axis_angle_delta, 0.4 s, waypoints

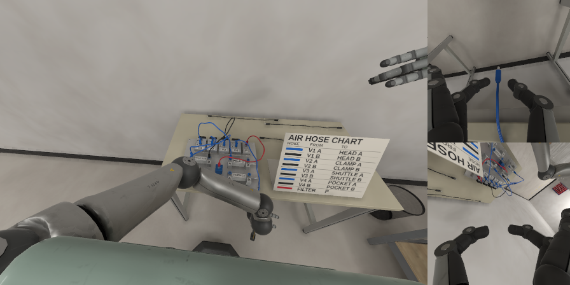R 561 -391 1365, 20 76 -62, -71 54 44, 30, tips 0 -25 129, 23 103 129, 0 23 130, -23 102 129. L 356 -183 774, 40 -14 -91, 33 94 0, 31, tips 0 26 145, 23 -100 132, 0 -23 146, -23 -100 131. Base. Head 6 49. Camera 132 4 1555, 65 7 -76, 10 -99 0

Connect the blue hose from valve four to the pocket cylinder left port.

right position: 0.0 0.0 0.0; gripper: 3.0; thumb: 0.0 0.0 0.0; index: 0.0 -0.1 0.0; middle: 0.0 0.0 0.0; ring: 0.0 0.0 0.0
left position: 0.9 -0.6 -1.9; rotation: -0.75 -0.55 -0.37 0.2; gripper: 3.0; thumb: 0.0 -0.1 0.0; index: 0.0 -0.3 -0.3; middle: 0.0 0.0 0.0; ring: 0.0 0.0 -0.1
base: 0.0 0.0 0.0
head: 0.1 -0.1
